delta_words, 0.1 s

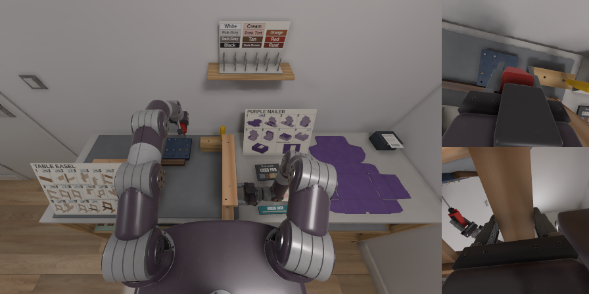R 40 781 306, -100 1 0, 0 0 -100, 70. L -219 689 690, -3 88 47, 100 1 4, 46. Base. Head -1 53. Camera 922, 0 80 60, 100 0 0

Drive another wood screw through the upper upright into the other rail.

R right 0 tipaway 0 close 11 L down 7 tipaway 0 close 10 B500500500
